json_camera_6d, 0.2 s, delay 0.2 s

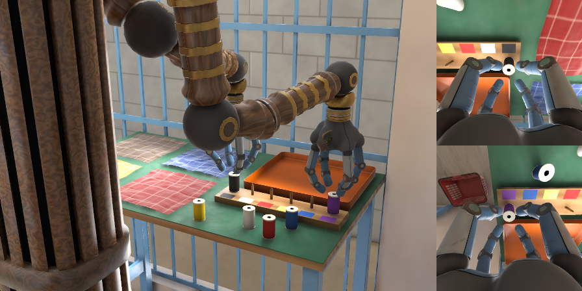R 302 103 1309, 2 94 33, -24 -31 92, 48, tips 0 -33 179, 34 0 179, 0 34 179, -34 0 179. L 45 54 1456, 2 94 33, -97 10 -23, 47, tips 0 33 178, 33 0 179, 0 -33 179, -34 0 179. Base. Camera 618, -2 -94 -33
{"right": {"position": [0.302, 0.103, 1.309], "rotation": [-0.971, 0.099, -0.219, -0.239, -0.313, 0.919], "gripper": 0.048, "thumb": [0.000, -0.033, 0.179], "index": [0.034, 0.000, 0.179], "middle": [0.000, 0.034, 0.179], "ring": [-0.034, 0.000, 0.179]}, "left": {"position": [0.045, 0.054, 1.456], "rotation": [0.246, 0.314, -0.917, -0.969, 0.102, -0.225], "gripper": 0.047, "thumb": [0.000, 0.033, 0.178], "index": [0.033, 0.000, 0.179], "middle": [0.000, -0.033, 0.179], "ring": [-0.034, 0.000, 0.179]}, "base": [0.000, 0.000, 0.000]}

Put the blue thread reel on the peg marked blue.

{"right": {"position": [0.274, 0.098, 1.298], "rotation": [-0.987, 0.073, -0.145, -0.161, -0.320, 0.934], "gripper": 0.048, "thumb": [0.000, -0.034, 0.179], "index": [0.034, 0.000, 0.179], "middle": [0.000, 0.034, 0.179], "ring": [-0.034, 0.000, 0.179]}, "left": {"position": [-0.003, 0.045, 1.457], "rotation": [0.246, 0.314, -0.917, -0.969, 0.098, -0.226], "gripper": 0.047, "thumb": [0.000, 0.034, 0.178], "index": [0.033, 0.000, 0.179], "middle": [0.000, -0.033, 0.179], "ring": [-0.033, 0.000, 0.179]}, "base": [0.000, 0.000, 0.000]}
